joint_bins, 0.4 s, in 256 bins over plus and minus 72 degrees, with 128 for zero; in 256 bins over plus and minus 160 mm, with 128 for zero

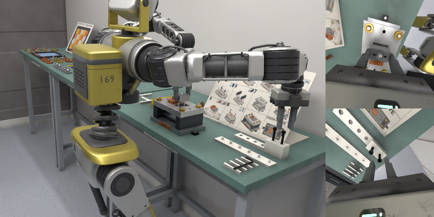R joints 108 61 -113 95 -82 83 -31, 458 -336 115, 0 0 -100, 90 -44 0, 28. L joints 109 24 -101 124 -77 78 11, 302 43 140, 0 0 -100, -100 -6 0, 51. Torso joints 422. Base. Camera -422 -959 488, 51 80 -32, 85 -52 4

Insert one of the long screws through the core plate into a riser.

128 128 128 128 128 128 128 65 126 127 126 127 126 127 128 91 128 128 128 128
